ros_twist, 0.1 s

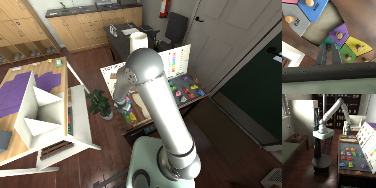R 306 350 42, 0 1 -100, -21 -98 -1, 11. Base. Head 10 54. Camera 5 162 734, 58 10 -81, 17 -99 0

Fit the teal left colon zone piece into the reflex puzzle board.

twist: {linear: {x: 0.001, y: 0.000, z: 0.000}, angular: {x: -0.01, y: 0.04, z: 0.04}}
gripper: {position: 0.000}
cmd_vel: {linear: {x: 0.000, y: 0.000}, angular: {z: 0.00}}
head: {pan: 0.00, tilt: 0.00}
